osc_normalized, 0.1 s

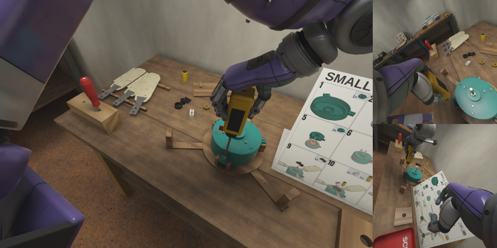R 463 -332 321, 0 0 -100, 61 79 0, 16, tips 17 25 106, 17 69 108, 6 44 74, -10 40 66. L 454 101 235, 2 0 -100, 21 -98 0, 36, tips 15 -20 125, 21 -71 126, 4 -71 126, -13 -66 121. Base. Head 32 47. Camera 161 43 490, 58 36 -73, 53 -85 0

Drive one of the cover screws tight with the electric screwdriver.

[0.000, 0.000, 0.000, 0.000, 0.000, 0.000, 0.67, 0.000, 0.000, 0.000, 0.000, 0.000, 0.000, 0.000, 0.000, 0.000, 0.000, 0.000, 0.000, 0.000, 0.000, 0.000, 0.000, 0.000, 0.000, 0.56, 0.000, 0.000, 0.000, 0.000, 0.000, 0.000, 0.000, 0.000, 0.000, 0.000, 0.000, 0.000, 0.000, 0.000, 0.000, 0.000, 0.000]
